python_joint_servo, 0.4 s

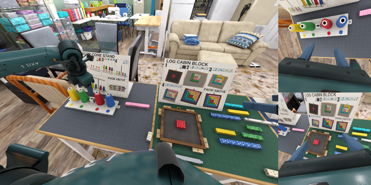R joints 0 56 32 137 -102 86 7, 396 -320 325, 69 32 -65, 43 -90 0, 110. L joints 100 70 -99 115 -101 92 25, 429 360 224, 14 21 -97, -32 -91 -25, 62. Torso joints 457. Base. Head 12 44. Camera 110 17 568, 70 15 -70, 21 -98 0
right.servo_j([0.004, 0.981, 0.561, 2.387, -1.781, 1.504, 0.114])
right.gripper.move(0.110)
left.servo_j([1.738, 1.221, -1.721, 2.012, -1.770, 1.603, 0.438])
left.gripper.move(0.062)
torso.move(0.457)
base.move(0.000, 0.000, 0.000)
head.move(0.209, 0.769)

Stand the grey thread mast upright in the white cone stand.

right.servo_j([0.011, 0.987, 0.561, 2.385, -1.774, 1.506, 0.118])
left.servo_j([1.710, 0.993, -1.796, 2.117, -1.726, 1.644, 0.523])
torso.move(0.454)
